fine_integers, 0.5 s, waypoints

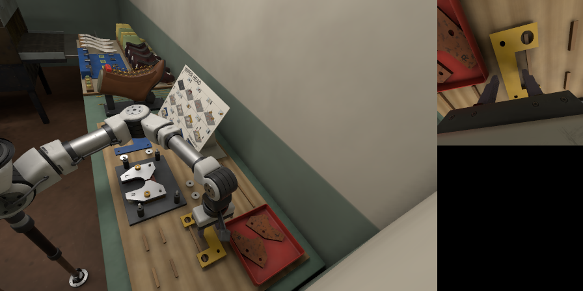R 712 -189 46, 0 0 -100, -100 -10 0, 50. Base. Camera 533 -443 649, 39 65 -65, 91 -40 15
71157,-18853,4567,23264,-21075,11,4975,0,0,0

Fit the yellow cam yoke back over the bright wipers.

71001,-18835,3407,23321,-21097,-120,4975,-63,0,-1
